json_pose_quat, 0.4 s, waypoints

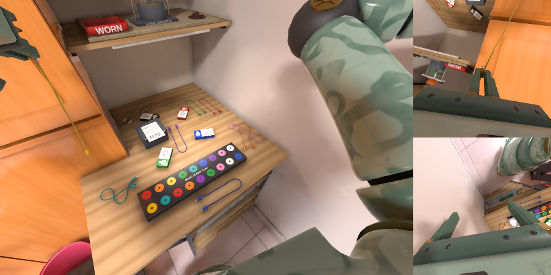R 141 -489 381, 0 0 -100, 0 100 0, 110. L 569 194 482, 83 -7 -55, 3 99 -10, 11. Base. Head -20 47. Camera 135 -27 591, 64 -24 -73, -34 -94 0
{"right": {"position": [0.141, -0.489, 0.381], "rotation": [0.000, 0.000, -1.000, 0.001], "gripper": 0.110}, "left": {"position": [0.569, 0.194, 0.482], "rotation": [0.474, -0.012, 0.879, -0.049], "gripper": 0.011}, "base": [0.000, 0.000, 0.000], "head": [-0.351, 0.816]}

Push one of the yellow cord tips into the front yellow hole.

{"right": {"position": [0.141, -0.489, 0.380], "rotation": [0.000, 0.000, -1.000, 0.000]}, "left": {"position": [0.621, 0.122, 0.459], "rotation": [0.519, 0.000, 0.854, -0.034], "gripper": 0.000}}
